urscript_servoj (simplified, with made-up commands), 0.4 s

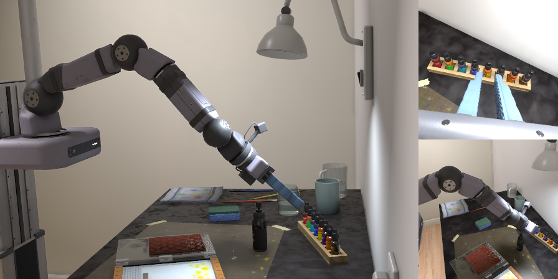R joints 4 62 77 91 21 66, 738 47 129, 64 31 -70, 44 -90 1, 23. Torso joints 860. Camera 958 -1410 524, -29 95 -15, 96 28 -5
servoj([0.0767, 1.0804, 1.3444, 1.5892, 0.3707, 1.1547])
rq_move(209)
set_torso([0.860])

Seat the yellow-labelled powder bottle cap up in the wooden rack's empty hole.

servoj([0.0810, 1.0713, 1.3485, 1.5502, 0.3782, 1.1903])
rq_move(127)
